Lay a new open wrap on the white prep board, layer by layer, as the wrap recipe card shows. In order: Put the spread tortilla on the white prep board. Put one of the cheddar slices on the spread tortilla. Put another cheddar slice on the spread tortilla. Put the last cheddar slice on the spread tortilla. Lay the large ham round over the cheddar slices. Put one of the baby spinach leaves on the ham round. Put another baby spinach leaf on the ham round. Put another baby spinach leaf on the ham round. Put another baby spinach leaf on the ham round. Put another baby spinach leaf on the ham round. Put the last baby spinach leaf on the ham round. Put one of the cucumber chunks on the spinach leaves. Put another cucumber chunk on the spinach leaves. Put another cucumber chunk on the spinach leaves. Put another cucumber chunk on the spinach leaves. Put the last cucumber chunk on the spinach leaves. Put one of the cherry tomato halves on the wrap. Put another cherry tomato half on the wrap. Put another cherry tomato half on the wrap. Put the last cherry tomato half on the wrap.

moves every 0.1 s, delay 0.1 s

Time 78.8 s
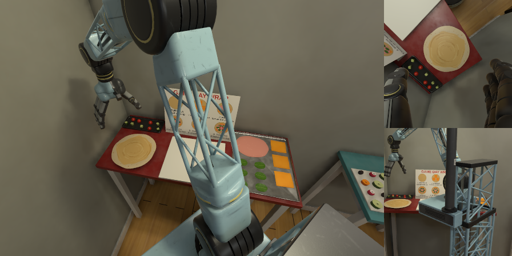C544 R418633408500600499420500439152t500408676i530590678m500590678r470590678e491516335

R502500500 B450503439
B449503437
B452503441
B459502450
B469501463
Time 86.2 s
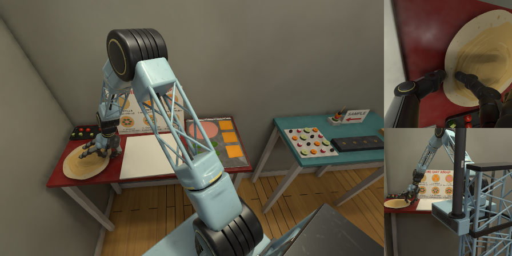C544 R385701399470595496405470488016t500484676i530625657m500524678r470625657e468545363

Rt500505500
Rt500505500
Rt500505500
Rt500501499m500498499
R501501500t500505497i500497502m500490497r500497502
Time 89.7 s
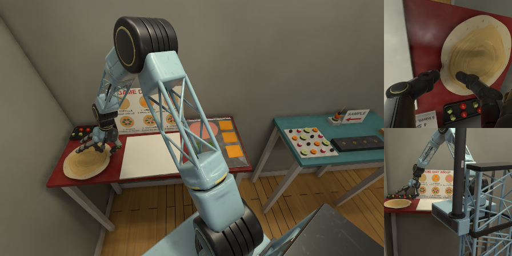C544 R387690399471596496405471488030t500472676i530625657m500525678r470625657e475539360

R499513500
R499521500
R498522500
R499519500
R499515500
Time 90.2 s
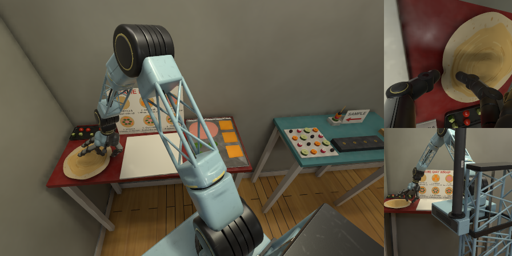C544 R386698398471596496405471488030t500472676i530625657m500525678r470625657e472543363

R500511500
R500505500
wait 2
Rt500498501
Rt500499501m500499500
Rt500503501m500495500
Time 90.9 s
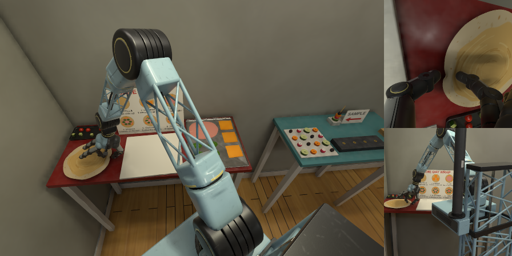C544 R386701399471596496405471488029t500474675i530625657m500526678r470625657e470546365

hold
Rt500504501m500495500
R501503500t500505500m500495500
R501503500t500505500m500499500
Rt500505500m500500499
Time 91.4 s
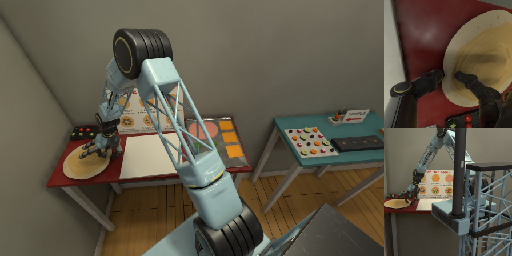C544 R385701399470595497405470488021t500479676i530625657m500523678r470625657e470546366

Rt500505500m500499500
Rt500505500m500500501
Rt500505500m500501501
Rt500505500
Rt500505500
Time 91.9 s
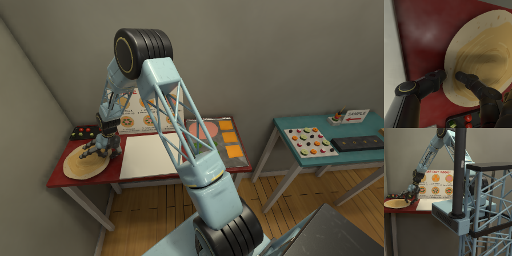C544 R386701399470595496405470488016t500485676i530625657m500525678r470625657e471546366

Rt500505500
Rt500505500
Rt500505500
Rt500506500
Rt500508496i500497503m500486496r500497503
Rt500516491i500493506m500473490r500493506
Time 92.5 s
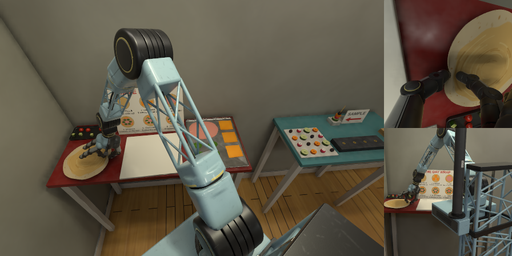C544 R386701399470595496405470488011t500492677i530624657m500526678r470624657e471546366

R500500500t500517490i500493506m500470488r500493506
R507492500500500501500t500513493i500492506m500476491r500492506
R513482501499500504500t500513493i500492506m500476490r500492506
R521470502499500506500t500514492i500492506m500475489r500492506e535479499
R526465504499500508500t500515492i500492505m500474489r500492505e539475494
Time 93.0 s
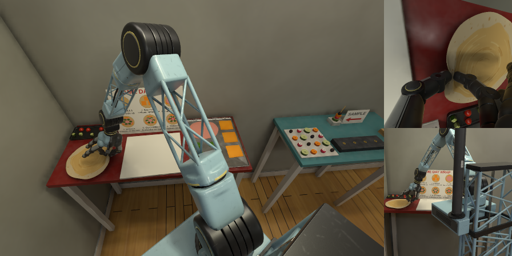C544 R389696399467594496406467488000t500496674i530613666m500520676r470613666e476543366

R530466503499500507500t500516491i500492505m500473488r500492505e544476495
R535470504499500505500i500493504m500472487r500493504e547480497
R539476506499500503500t500517491i500492504m500471487r500492504e543483496
R541481505t500518490m500470486e537485494
R538485504i500494503m500469486r500493503e531487493
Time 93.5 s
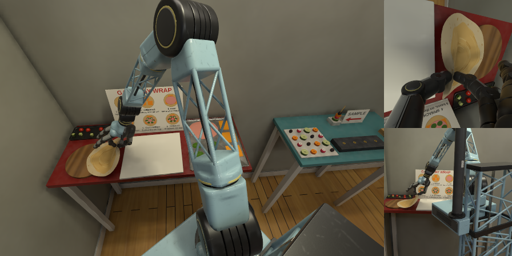C544 R407680401458591496410458489000t500496674i530601673m500520676r470601673e498531363

R533488504i500495503r500495503e525490493
R519493503r500496502
Ri500497501
hold
R500500500
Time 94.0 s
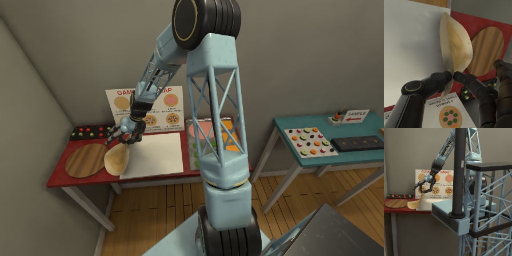C544 R418676402458591495410458489000t500496674i530595676m500519677r470595676e509527360

hold
hold
hold
hold
hold
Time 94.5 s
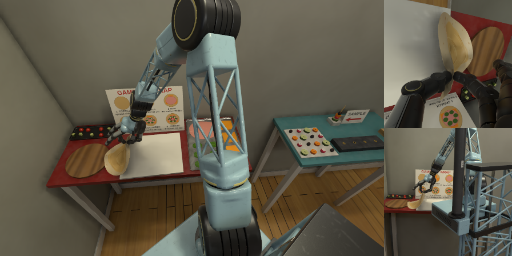C544 R418676402458591495410458489000t500496674i530594676m500519677r470595676e509527360

hold
hold
hold
hold
hold
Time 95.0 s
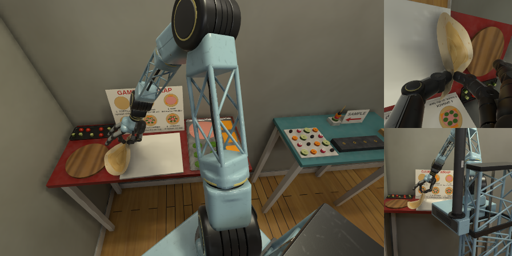C544 R418676402458591495410458489000t500496674i530594676m500519677r470595676e509527360

R518503502
R538507504
R551510506
R553512506
R552516506499500500500
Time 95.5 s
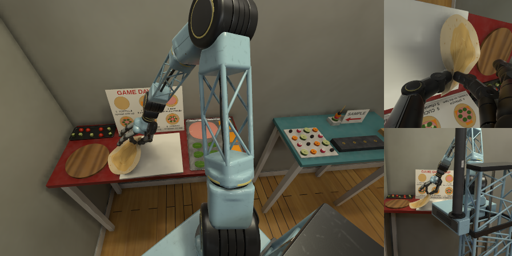C544 R434680404458591496410458489000t500496674i530595676m500519677r470595676e517527361

R552520506
R551525506
R547527506
R542525504
R537520504
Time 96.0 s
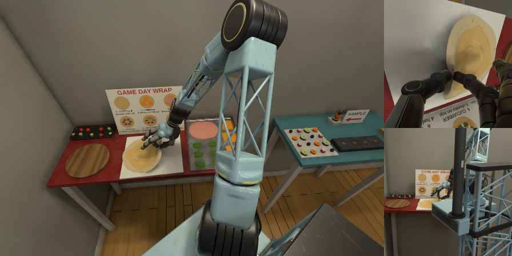C544 R461692407458590495410457489000t500496674i530595676m500519677r470595676e537532367

R531516503
R526513503m500470486
R516507502t500508495i500508496m500478491r500508496
Rt500490500i500517491m500493498r500520489
R500498499t500478502i500523487m500505501r500520488e493496497
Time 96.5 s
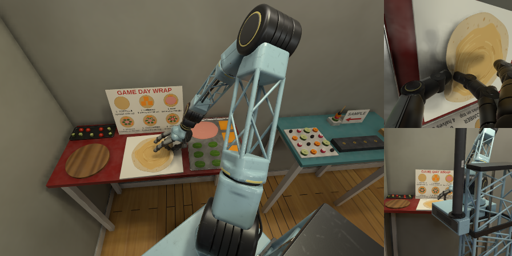C544 R474698409458590495410457489001t500495674i530599674m500519677r470599674e548538371

R499497500t500477502i500517489m500508502r500516489e493496497
Rt500482501i500513489r500513489e497498498
Rt500492500i500505496
Ri500504497m500501500
Ri500504497r500502499
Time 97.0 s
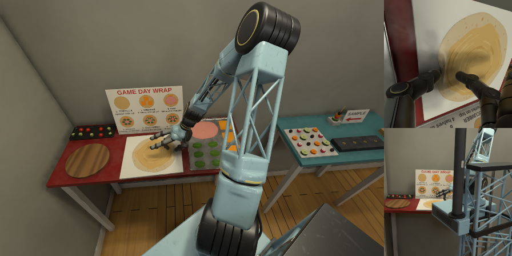C544 R474697409458591495410458489029t500473675i530619662m500525678r470623658e547536370

R501498500t500498501i500505496
R505488500500500499500i500504496
R512478500500500498500t500497501m500502500
R527479499501500495500t500495500m500506500
R542487500501500492500t500493500m500508500
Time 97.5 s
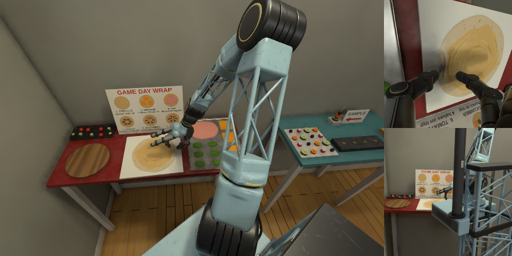C544 R478691409460592495409460489032t500471676i530624657m500526678r470624657e546532365

R549493500501500491500
R551495500501500490500
R551495500500500490500
R551495501500500490500
R551496501501500489500
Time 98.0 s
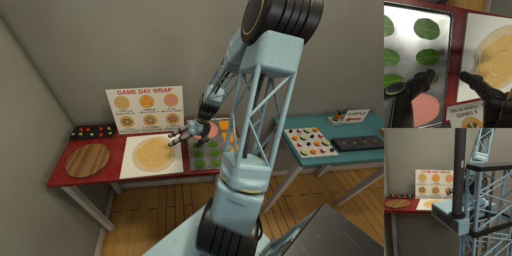C544 R504687409475597497404475489046t500465676i530625657m500533678r470624657e545524354

R551496500501500489500
R550495500501500489500
R551496501501500489500
R551498500501500489500
R551500500501500490500
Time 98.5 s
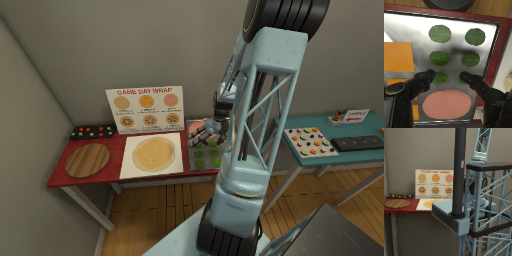C544 R532685410493600499401493488046t500464676i530625657m500534678r470624657e542519348

R551504500500500492500
R550508501500500495500
R542510501
R532510500
R517506500
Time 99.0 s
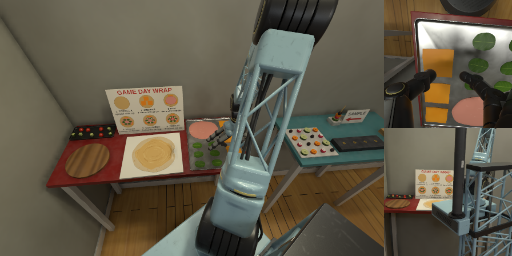C544 R557689410501600500401501488046t500464676i530625657m500534678r470624657e547521348

R505502500
hold
hold
R498510501500499499500
R495521502500498499500
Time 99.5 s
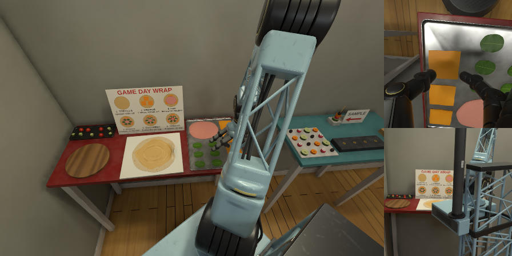C544 R559690410502600500401502488046t500464676i530625657m500534678r470624657e549522350

R495524502
R496521501
R498517500501499500500
R499515500
R500508500
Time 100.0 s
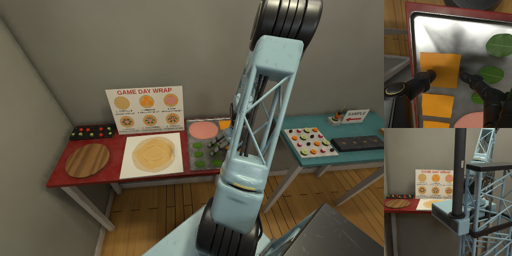C544 R558701411502600500401503486046t500464676i530625657m500534678r470624657e550528358

hold
hold
R501503500t500503500m500498501
R502503500t500503499i500499501m500496499r500499501
R503503500t500506499i500494505m500492499r500495504
R503504500i500493506r500493506
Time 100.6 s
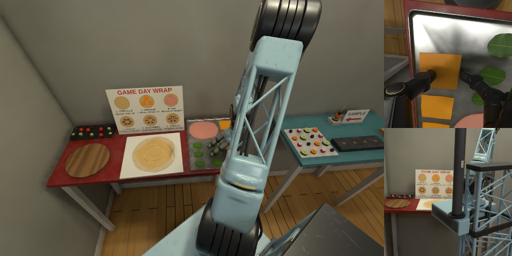C544 R558702411502600501401502485045t500465676i530624657m500533678r470624657e550529360

R502504500t500507499i500492506m500491499r500492506
R502504500t500507499i500492506m500491498r500492506
R502504500t500507499i500492506m500492498r500492506
R502503500t500507499i500492505m500493498r500492505
R501503500t500507499i500492505r500492505
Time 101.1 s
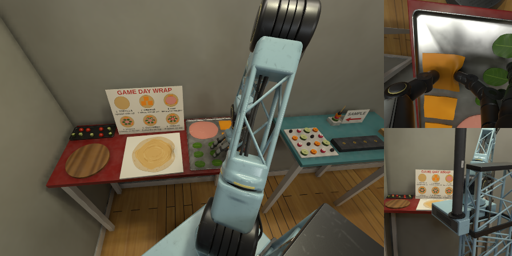C544 R560702411503600501401503486026t500472674i530613666m500521675r470613666e550529360

R501503500i500492505m500496500r500492505
R501503500t500506499i500492505r500492505
R502503500i500492504m500497500r500492504
R502503500t500506499i500493504m500496499r500495502
R502503500i500494503r500497501
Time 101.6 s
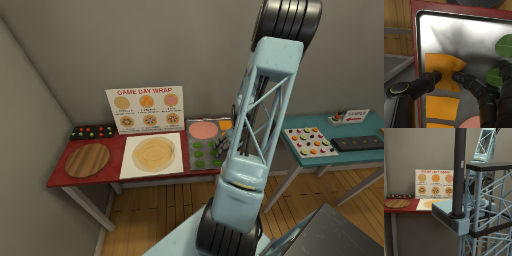C544 R561702411503600501401503486018t500476674i530601674m500518675r470600674e551529360

Rr500496501
Rt500504500m500496499
R500502500r500498501
R500500500t500504500
Rm500495499
R499497499t500504499
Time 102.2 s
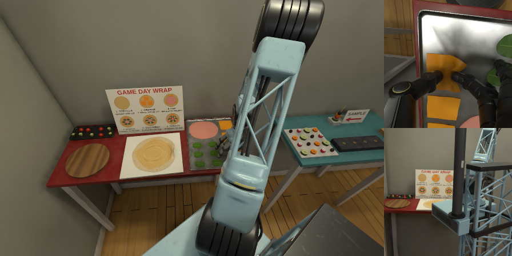C544 R562702411503600501401503486014t500479674i530596676m500516675r470595676e552529360

R499487499t500504499
R499476499t500505499m500495499
R495466499
R490462499t500496503i500530481m500507504r500530481
R486464499t500498503m500505504
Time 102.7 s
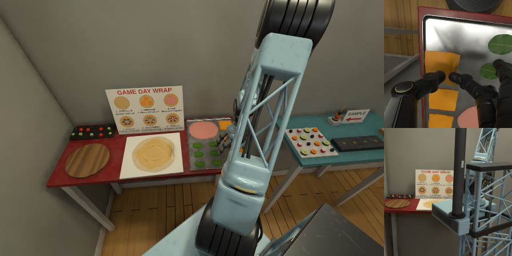C544 R560693411503600501401503485004t500484673i530595676m500511674r470595676e550524352

R487472498t500500502m500501503
R493486499t500504501m500497501
Rt500505500m500495500
Rt500505500m500495500
R500500500500500500500t500505500m500495500
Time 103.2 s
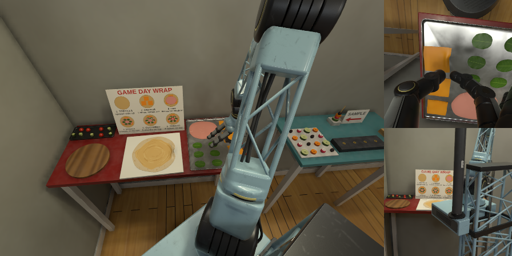C544 R556681410503600501401503485005t500484676i530624657m500513678r470624658e546518343

R499499502t500498500m500503500
R500502511500501500500t500493500m500508500
R500506522500502500500t500489500m500511500
R499509533500503500500t500488500m500512500
R499511539500503500500t500488500m500512500
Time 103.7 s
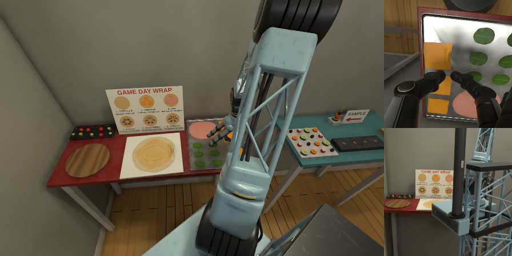C544 R556682415503600501401503487012t500482676i530624657m500517678r470624657e547520347

R499512542500502500500t500488500m500512500
R499513539500501500500t500490500m500510500
R499511531m500506500
R499508522
R499504511
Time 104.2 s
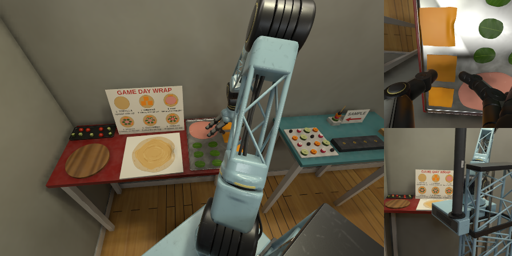C544 R555689435502600499400502490043t500466676i530624657m500533678r470624657e548530362

R500501503
hold
hold
R499510500
R499520501
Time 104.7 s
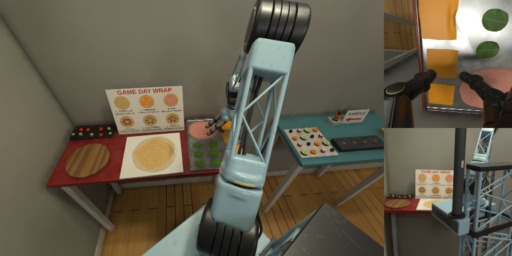C544 R555689438502600500401502490045t500465676i530624657m500533678r470624657e548532364

R500524501
R500522500
R500518499
R500514499
R500507500
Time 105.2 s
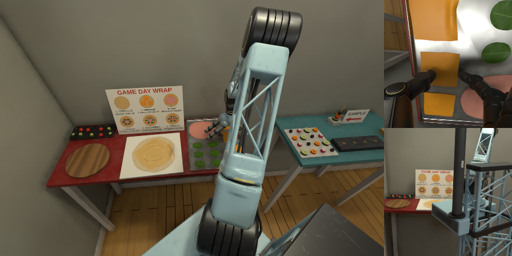C544 R555700438502600500400502490045t500465676i530624657m500533678r470624657e549538370

R500502500t500502500m500498500
R501503500t500503499i500499501m500497499
R502503500t500506499i500494505m500492499r500497503
R503503500t500508498i500493506m500489498r500492507
R502503500t500505499i500492506m500494499r500491508
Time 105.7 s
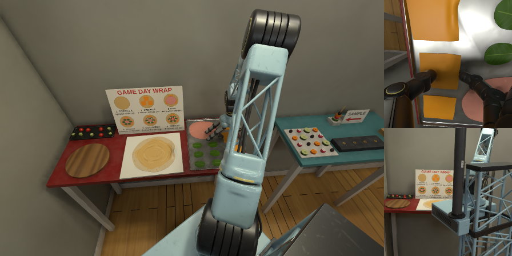C544 R555702438502600500400502490040t500467676i530623659m500530677r470624658e549538371

R502503500t500508498i500492506m500492498r500491507
R502503500t500508499i500492506m500493498r500492506
R502503500i500492505m500494499r500493505
R501502500t500506499i500492505m500496499r500494504
R501502500t500506500i500492505m500496500
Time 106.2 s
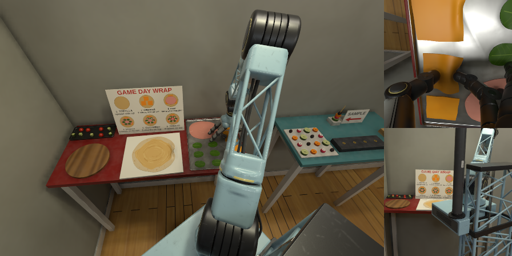C544 R557702439503600500401503490023t500473674i530610668m500520675r470611668e550539372

R501503500i500492505m500496500r500497502
R501503499t500506500i500492504m500496500r500497502
R501503499t500506499i500494503m500496499
R501503500t500506499i500495502m500496499
R501503500i500495502
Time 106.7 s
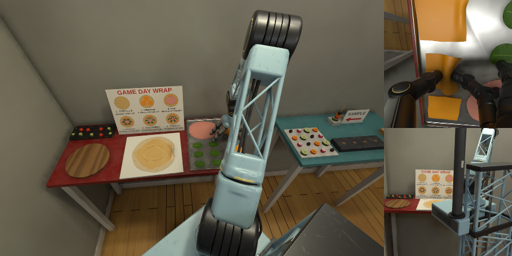C544 R558702439503600501401503490013t500478674i530599674m500515675r470605672e551539371

Rt500505500m500497500
Rm500497500
R499502499t500505499
R499501499t500506499m500496499
R499500500m500496499
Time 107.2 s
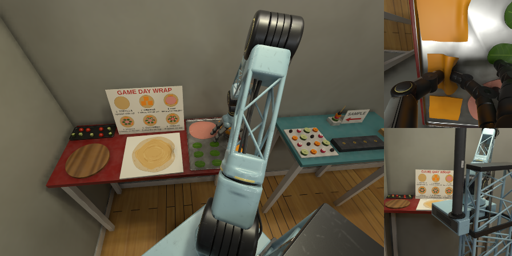C544 R559702439503600500401503490008t500482674i530596675m500513675r470605672e551539371

R499497500t500505499
R499487500t500505499m500495499
R498475499
R495465499m500494498
R491462498t500505499m500493498
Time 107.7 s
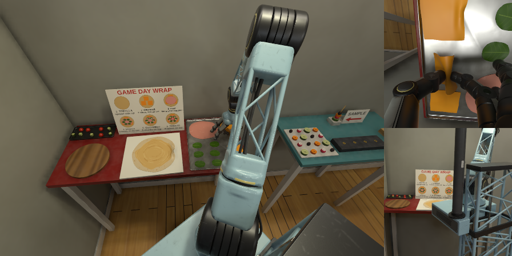C544 R558695438503600500401503490005t500485674i530595676m500513676r470605672e551536368

R487464499
R485469499
R490482499t500505499m500492497
Rm500491497
R500500500
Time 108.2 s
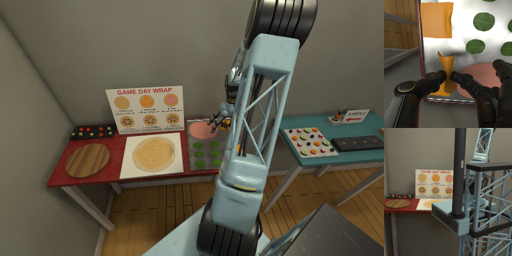C544 R553680438503600501401503490004t500486675i530595676m500513677r470605672e546527358

Rt500505498
Rm500490496
hold
hold
hold
